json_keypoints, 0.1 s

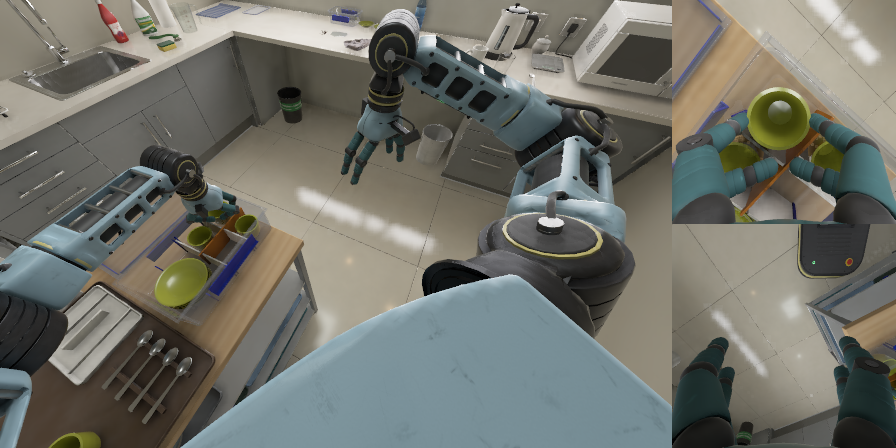R 399 -332 230, 0 0 -100, 0 100 0, 112, tips 19 -66 131, 19 66 131, -19 66 131, -19 -66 131. L 598 27 71, 20 -6 -98, -31 -95 0, 58, tips 18 32 131, 19 -42 131, -19 -13 105, -19 13 106. Base. Camera 113 -41 579, 46 -31 -83, -55 -83 0
{"right": {"points": [399.2, -331.9, 350.4, 399.0, -397.6, 230.3, 398.9, -265.9, 230.5], "thumb": [18.6, -65.9, 131.2], "index": [18.6, 65.7, 131.2], "middle": [-18.6, 65.7, 131.2], "ring": [-18.6, -65.7, 131.2]}, "left": {"points": [574.2, 34.1, 188.4, 586.0, -10.2, 70.9, 609.8, 63.9, 71.0], "thumb": [18.3, 31.8, 131.0], "index": [18.6, -42.2, 130.8], "middle": [-18.6, -13.2, 105.5], "ring": [-18.6, 13.2, 106.3]}, "base": [0.0, 0.0, 0.000]}

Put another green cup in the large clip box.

{"right": {"points": [399.1, -331.9, 350.5, 398.8, -397.5, 230.3, 398.8, -265.8, 230.6]}, "left": {"points": [573.9, 35.1, 173.5, 588.4, -2.4, 56.1, 607.7, 57.8, 56.3], "thumb": [19.1, 26.0, 130.3], "index": [18.6, -31.6, 130.6], "middle": [-18.6, -12.7, 106.0], "ring": [-18.6, 12.8, 106.6]}, "base": [0.0, 0.1, 0.000]}
